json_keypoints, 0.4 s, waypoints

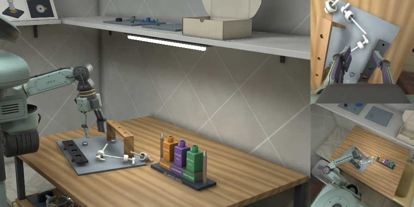R 580 122 130, 12 -10 -99, -98 -15 -10, 62. Base. Camera -289 -1495 704, 57 79 -24, 81 -59 0
{"arm": {"points": [565.8, 134.5, 248.7, 620.2, 128.3, 134.3, 539.5, 115.9, 126.0]}, "base": [0.0, 0.0, 0.000]}

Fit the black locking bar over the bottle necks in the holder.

{"arm": {"points": [533.8, 219.6, 209.7, 573.6, 209.7, 89.7, 493.8, 229.3, 89.8]}}
